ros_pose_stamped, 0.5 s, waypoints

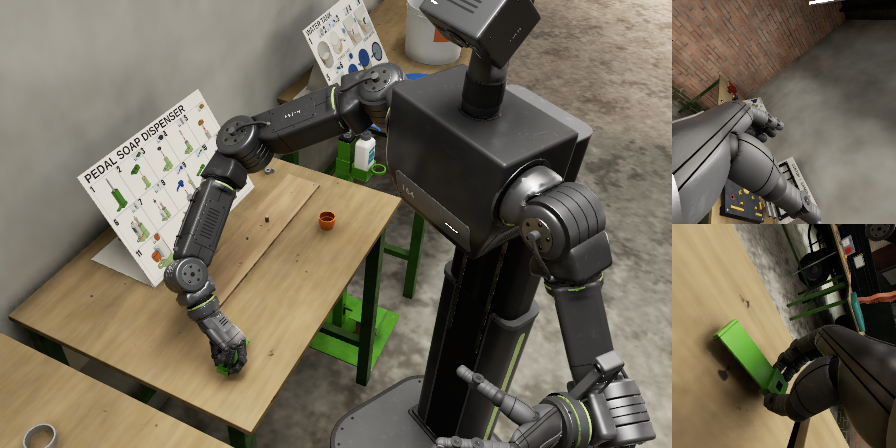R 488 -139 881, 28 19 -94, -56 83 0, 21, tips 13 22 104, 20 56 105, 6 55 105, -8 33 52, -17 33 46. L 430 367 1350, 55 -82 16, -83 -56 -6, 81, tips 13 10 103, 18 -89 104, 3 -89 105, -11 -90 102, -24 -88 86. Base. Camera 751 587 1934, -43 -61 -67, -83 56 3
right_pose: {position: {x: 0.4883, y: -0.1391, z: 0.8812}, orientation: {x: -0.291, y: 0.941, z: 0.050, w: 0.166}}
right_gripper: {position: 0.0207}
right_thumb: {thumb_x: 0.0128, thumb_y: 0.0222, thumb_z: 0.1043}
right_index: {index_x: 0.0202, index_y: 0.0556, index_z: 0.1051}
right_middle: {middle_x: 0.0057, middle_y: 0.0555, middle_z: 0.1054}
right_ring: {ring_x: -0.0084, ring_y: 0.0335, ring_z: 0.0515}
right_little: {little_x: -0.0172, little_y: 0.0328, little_z: 0.0463}
left_pose: {position: {x: 0.4299, y: 0.3667, z: 1.3498}, orientation: {x: 0.561, y: -0.323, z: 0.682, w: 0.340}}
left_gripper: {position: 0.0806}
left_thumb: {thumb_x: 0.0126, thumb_y: 0.0103, thumb_z: 0.1033}
left_index: {index_x: 0.0178, index_y: -0.0890, index_z: 0.1043}
left_middle: {middle_x: 0.0033, middle_y: -0.0895, middle_z: 0.1053}
left_ring: {ring_x: -0.0106, ring_y: -0.0901, ring_z: 0.1021}
left_little: {little_x: -0.0237, little_y: -0.0879, little_z: 0.0857}
base: {forward: 0.0000, left: 0.0000, turn_left: 0.000}

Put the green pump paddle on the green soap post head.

right_pose: {position: {x: 0.5037, y: -0.1825, z: 0.9675}, orientation: {x: -0.172, y: 0.958, z: 0.024, w: 0.227}}
right_gripper: {position: 0.0060}
right_thumb: {thumb_x: 0.0147, thumb_y: 0.0439, thumb_z: 0.0969}
right_index: {index_x: 0.0181, index_y: 0.0452, index_z: 0.1017}
right_middle: {middle_x: 0.0050, middle_y: 0.0434, middle_z: 0.1003}
right_ring: {ring_x: -0.0084, ring_y: 0.0339, ring_z: 0.0489}
right_little: {little_x: -0.0176, little_y: 0.0334, little_z: 0.0437}
left_pose: {position: {x: 0.4289, y: 0.3663, z: 1.3501}, orientation: {x: 0.561, y: -0.323, z: 0.682, w: 0.340}}
